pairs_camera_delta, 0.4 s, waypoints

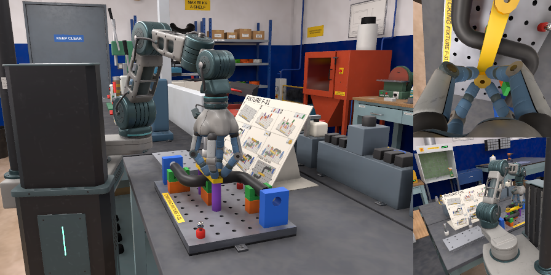R 24 83 863, 1 98 22, 98 4 -22, 22, tips 0 -21 157, 22 0 157, 0 20 157, -19 0 156. Base. Camera 401, -1 -98 -22

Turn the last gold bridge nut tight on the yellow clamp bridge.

position x=+1 y=-1 z=+2 rotation rx=+0.4 ry=+51.1 rz=+11.5 grip=-15 thumb thumb_x=+0 thumb_y=+13 thumb_z=-6 index index_x=-18 index_y=+0 index_z=-9 middle middle_x=+0 middle_y=-18 middle_z=-9 ring ring_x=+16 ring_y=+0 ring_z=-8 | base forward=+0 left=+0 turn_left=+0.0
